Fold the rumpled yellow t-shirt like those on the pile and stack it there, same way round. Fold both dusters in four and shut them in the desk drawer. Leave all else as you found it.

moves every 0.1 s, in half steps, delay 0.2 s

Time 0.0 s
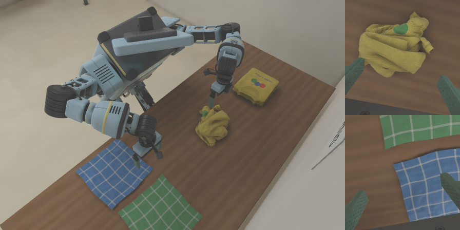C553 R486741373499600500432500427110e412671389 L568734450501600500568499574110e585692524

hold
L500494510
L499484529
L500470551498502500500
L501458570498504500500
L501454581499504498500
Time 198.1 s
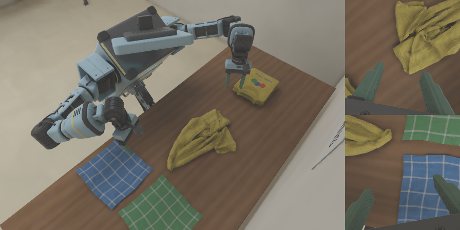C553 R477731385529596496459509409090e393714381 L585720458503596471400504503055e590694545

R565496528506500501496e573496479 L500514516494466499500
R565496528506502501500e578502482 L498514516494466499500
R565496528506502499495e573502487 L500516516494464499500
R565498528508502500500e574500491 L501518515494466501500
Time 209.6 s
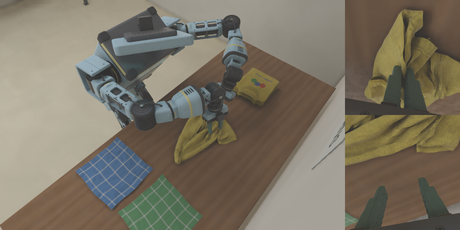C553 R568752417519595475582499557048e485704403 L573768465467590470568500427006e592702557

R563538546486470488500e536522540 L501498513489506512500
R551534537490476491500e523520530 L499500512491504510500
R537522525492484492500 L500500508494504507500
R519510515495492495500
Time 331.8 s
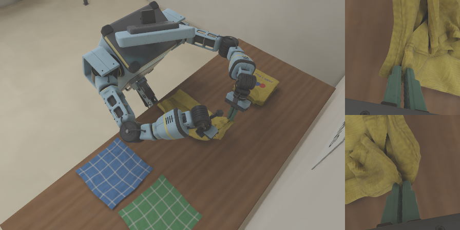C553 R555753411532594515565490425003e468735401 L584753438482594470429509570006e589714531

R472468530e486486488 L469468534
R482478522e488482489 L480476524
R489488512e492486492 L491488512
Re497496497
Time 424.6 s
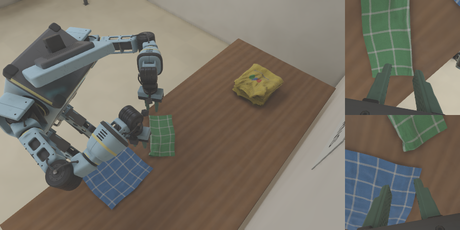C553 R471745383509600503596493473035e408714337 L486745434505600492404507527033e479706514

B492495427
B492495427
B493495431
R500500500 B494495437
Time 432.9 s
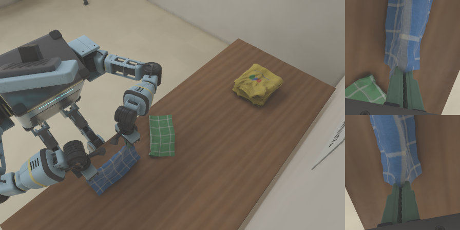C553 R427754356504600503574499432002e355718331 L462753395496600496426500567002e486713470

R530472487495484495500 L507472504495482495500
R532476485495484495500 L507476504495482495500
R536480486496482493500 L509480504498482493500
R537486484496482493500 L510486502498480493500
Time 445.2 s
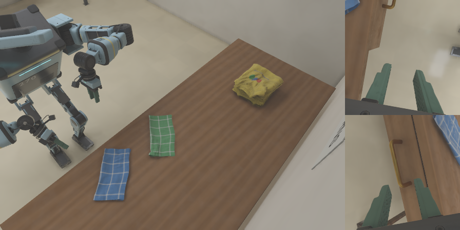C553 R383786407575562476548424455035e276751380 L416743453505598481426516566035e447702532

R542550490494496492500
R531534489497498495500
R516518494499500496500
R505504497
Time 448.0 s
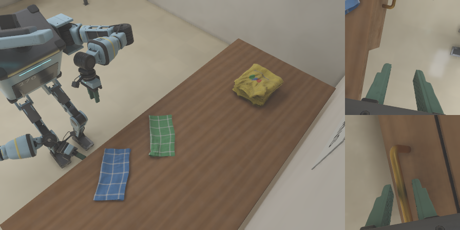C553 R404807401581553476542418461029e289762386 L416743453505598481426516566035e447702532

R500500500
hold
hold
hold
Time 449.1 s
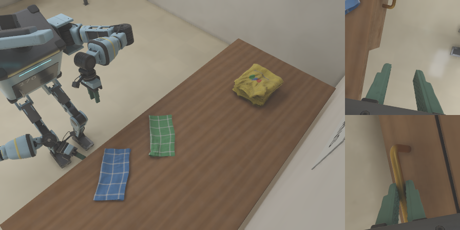C553 R403806401581553476542418462012e288762386 L416743453505598481426516566035e447702532

R481502518
R481502518
R481502518
R484502517
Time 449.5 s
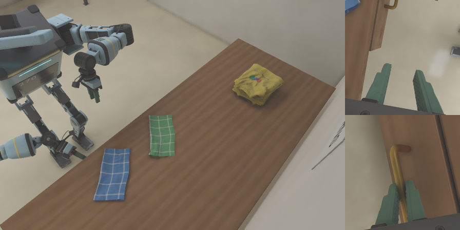C553 R402806403581553475542417462012e287763387 L416743453505598481426516566035e447702532

R486502515
R487502513
hold
hold
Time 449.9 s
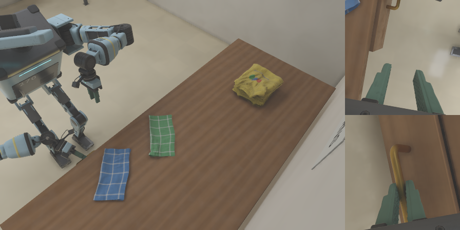C553 R401806404581553475542417462012e286763387 L416743453505598481426516566035e447702532

hold
R486502515
R479502520
R473502528
R468502531
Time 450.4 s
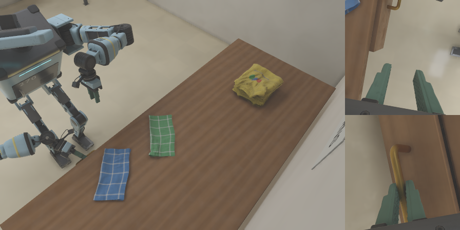C553 R400806405581553475542417462012e286763387 L416743453505598481426516566035e447702532

R465500535
R465500535
R465500535
R465500535
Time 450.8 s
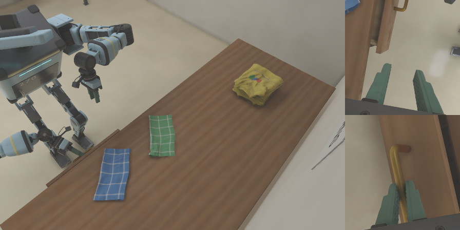C553 R394806410581553475542417462012e282765388 L416743453505598481426516566035e447702532

R465500535
R465500535
R464500537
R464500537
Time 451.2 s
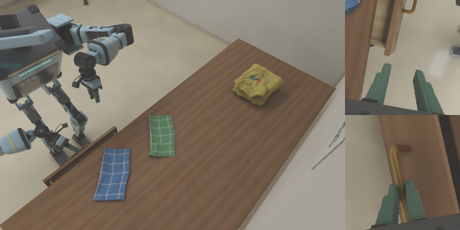C553 R389806415581553475542417462012e279767389 L416743453505598481426516566035e447702532

R465500535
R467500535
R467500535
R464500537
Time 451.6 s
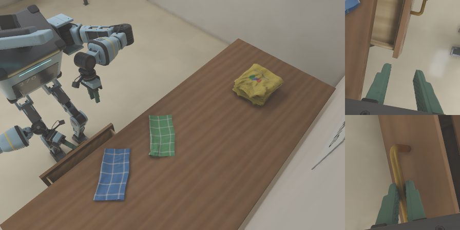C553 R384806419581552475542417462012e275768391 L416743453505598481426516566035e447702532

R464500537
R464500537
R470500532
R475500527
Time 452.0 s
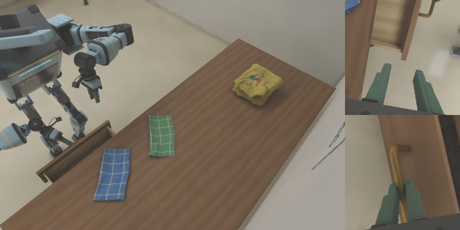C553 R377806425581552474542417462012e272770393 L416743453505598481426516566035e447702532

R482500522
hold
hold
R490500514
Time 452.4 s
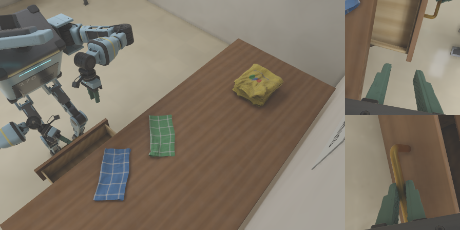C553 R376806427581552474542417462012e271771393 L416743453505598481426516566035e447702532

hold
R488500516
R485500519
R483500520
R482500522
R482500522
R482500522
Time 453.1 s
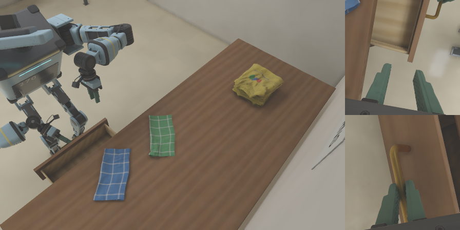C553 R375806428581552474542417462012e270771394 L416743453505598481426516566035e447702532

R482500522
R482500522
R482500522
R483500520
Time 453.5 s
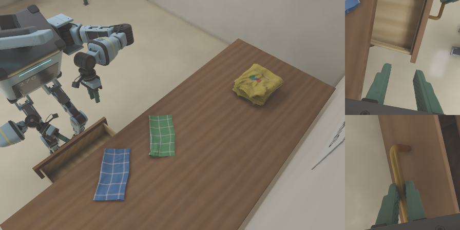C553 R373806429581552474542417462012e269772395 L416743453505598481426516566035e447702532

R483500520
R482500522
R482500522
R482500522
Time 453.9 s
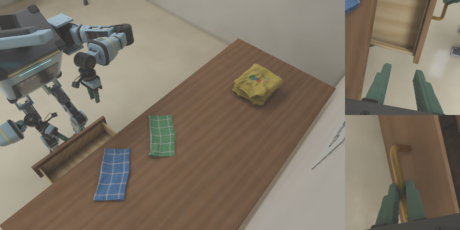C553 R371806431581552474542417462012e268773395 L416743453505598481426516566035e447702532

R482500522
R482500522
R482500522
R482500522
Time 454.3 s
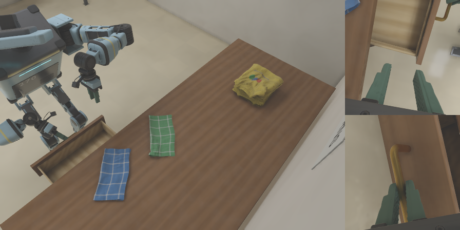C553 R369806433581552474542417462012e266773396 L416743453505598481426516566035e447702532

R482500522
R482500522
R482500522
R482500522
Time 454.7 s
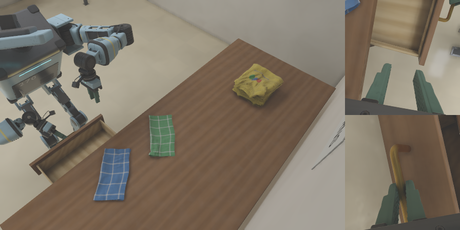C553 R367806434581552474542417462012e265774397 L416743453505598481426516566035e447702532

R483500520
R483500520
R482500522
R482500522
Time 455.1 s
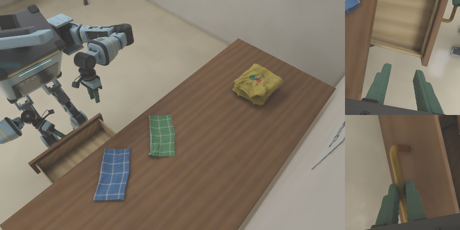C553 R366806436581552474542417462012e264774398 L416743453505598481426516566035e447702532

R482498522
R482498522
R482498522
R483498520
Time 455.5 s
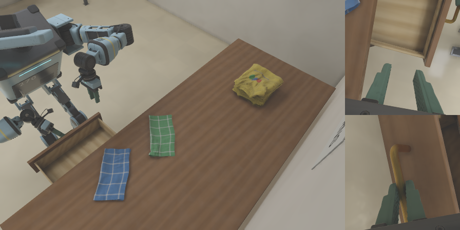C553 R364806438581553474542417462012e263775399 L416743453505598481426516566035e447702532

R483498520
R482498522
R482498522
R482498522
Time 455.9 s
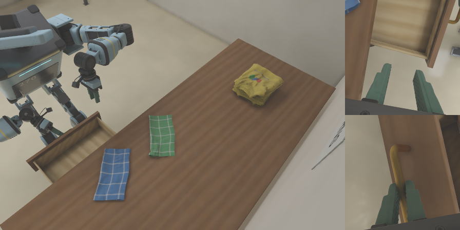C553 R362806439581553474542417462012e262775400 L416743453505598481426516566035e447702532

R482498522
R482498522
R485498521
R485498521
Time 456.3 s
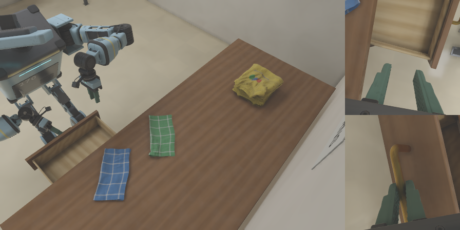C553 R360806441581553474542417462012e261776401 L416743453505598481426516566035e447702532

R482498522
R482498522
R482498522
R482498522
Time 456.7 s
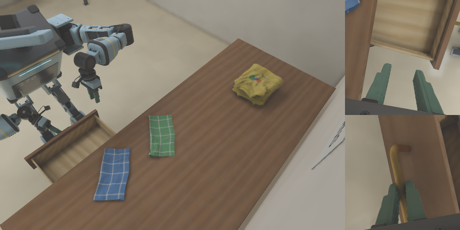C553 R358806443581553474542417462012e260777402 L416743453505598481426516566035e447702532

R484498523
R485498521
R484498523
R482498522
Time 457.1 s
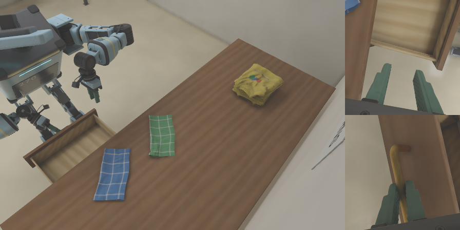C553 R356806445581553474542417462012e259777403 L416743453505598481426516566035e447702532

R482498522
R482498522
R484498523
R485498521
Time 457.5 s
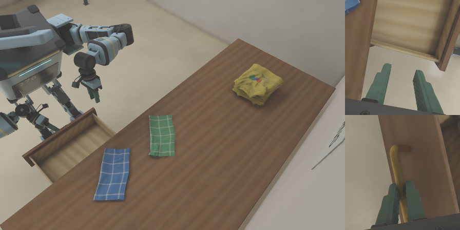C553 R354806447581553474542417462012e257778404 L416743453505598481426516566035e447702532

R484498523
R482498522
R482498522
R485498521
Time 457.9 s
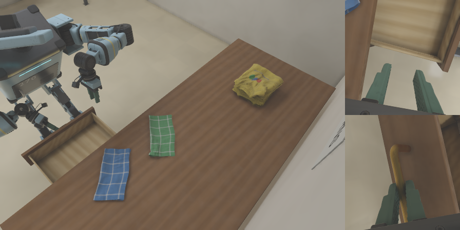C553 R353806448581553474542417462012e256778405 L416743453505598481426516566035e447702532

R485498521
R487498519
hold
hold
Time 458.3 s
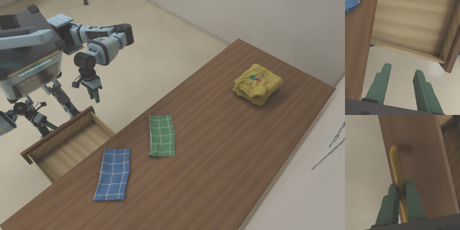C553 R351806449581553474542417462012e255778406 L416743453505598481426516566035e447702532

R492498515504500501512
hold
R494498507502500499520
R498500501
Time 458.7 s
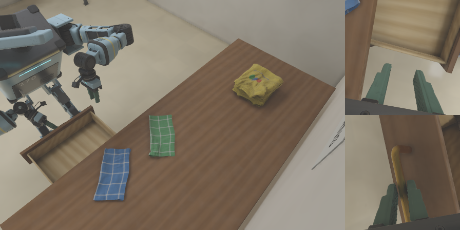C553 R350806451581553475542418461024e255779407 L416743453505598481426516566035e447702532

R495500505502500500512
R489498512
R484498515500500500504
R481498520
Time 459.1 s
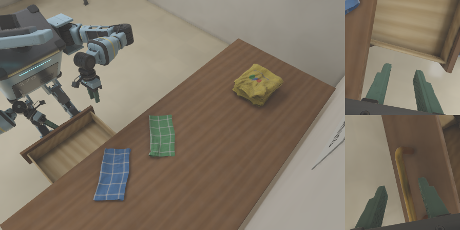C553 R349805453581553476542418461048e254779408 L416743453505598481426516566035e447702532

R480498522
R482498522
R485498521
R491498512
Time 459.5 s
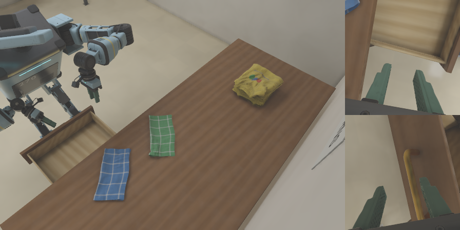C553 R345805457581553476542418461052e251780411 L416743453505598481426516566035e447702532

R497498503
hold
hold
hold
hold
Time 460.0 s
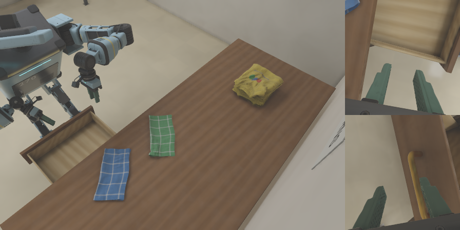C553 R343805459581553476542418461052e250781412 L416743453505598481426516566035e447702532

R500502500
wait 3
R500496500e494498507 L500496500
R502484500e471488526 L500482500e501508496
R502470500e455474542 L500466500e500508492
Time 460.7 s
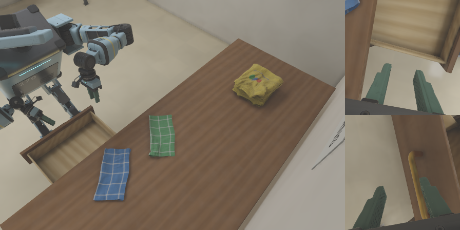C553 R343805459581553476542418461052e250781413 L416743453505598481426516566035e447702532

R500456500498500500500e453464548 L500454500e498494491
R500446498e457460549 L500446500499500498500e496480493
R500446498e465460543 L500446500e495474495
R500454500e474460533 L500454500500500500500e495474497
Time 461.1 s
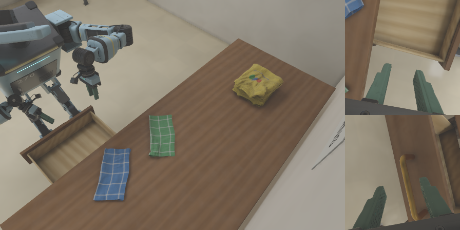C553 R344797459581553475542418461052e241774423 L416734453505598481427517566035e446701530

R500456500e479460528 L500458500e495472497
R503452495497500497500e487458518 L500458500e492470498
R508448494495500495500e497458503 L500460500e492472498
R508452492495500495500e503458495 L500468500e492476500
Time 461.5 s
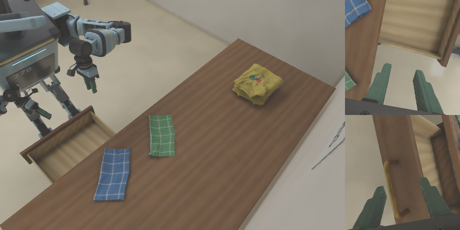C553 R344786459581553475542418462052e236765429 L416724454506598481427517566035e445694529

R506466493e504460493 L500480498e492484500
R502486499500500498500 L500496498501500502500e496500499
L500504500e499508498
R500500500
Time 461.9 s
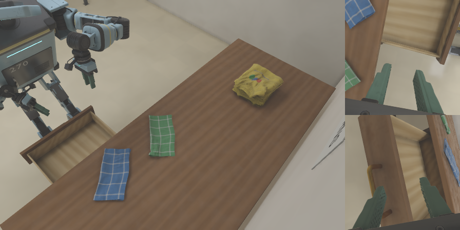C553 R345777457583549474539415464052e237757428 L416717453505598481427517566035e443691529

L500494500
hold
R503498497498500500497
R518498486
